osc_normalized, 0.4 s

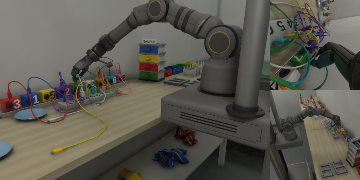R 681 116 90, 57 2 -82, 0 100 2, 2, tips 13 29 104, 13 50 106, 6 37 55. Base. Camera -204 768 326, 61 -75 -26, -77 -64 0

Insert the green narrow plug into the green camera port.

[-0.013, 0.023, -0.007, 0.025, -0.006, -0.017, 1.00, 0.000, 0.029, -0.008, 0.009, -0.037, -0.015, 0.000, 0.000, -0.007, 0.000, 0.000, 0.000]
